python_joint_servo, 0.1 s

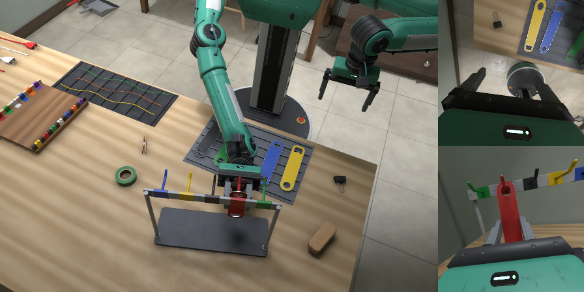R joints 75 -15 -112 27 -40 -43 142, 906 144 144, 94 26 23, 26 -96 0, 39. L joints 102 60 -90 111 -81 98 -128, 529 315 218, 0 0 -100, 0 -100 0, 110. Torso joints 573. Camera 1309 238 887, -58 -21 -79, -37 93 3
right.servo_j([1.314, -0.255, -1.954, 0.470, -0.700, -0.759, 2.473])
right.gripper.move(0.039)
left.servo_j([1.774, 1.052, -1.564, 1.942, -1.412, 1.704, -2.241])
left.gripper.move(0.110)
torso.move(0.573)

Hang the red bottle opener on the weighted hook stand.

right.servo_j([1.315, -0.251, -1.953, 0.480, -0.698, -0.763, 2.468])
right.gripper.move(0.025)
